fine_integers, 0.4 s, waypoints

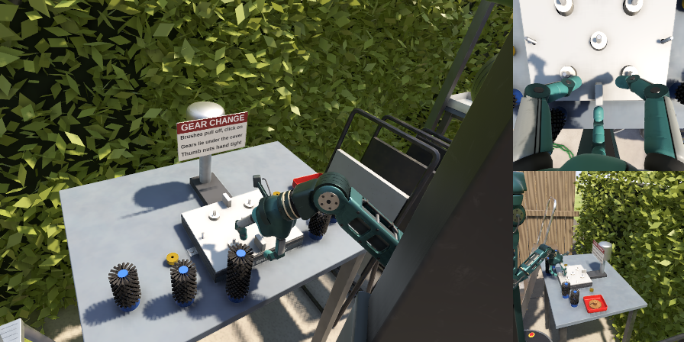R 121 319 70, 22 27 -94, 38 -91 -17, 61, tips 0 -39 152, 33 19 153, -34 20 152. Base. Camera -390 206 624, 79 22 -57, 33 -94 10
12060,31933,6963,-28328,-5330,-3979,6133,0,-3857,15249,3341,1929,15276,-3443,1988,15238,0,0,0

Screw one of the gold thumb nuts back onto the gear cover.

12051,31958,12902,-28327,-5329,-3978,6146,0,-3867,15246,3362,1940,15233,-3484,1992,15233,-8,0,5
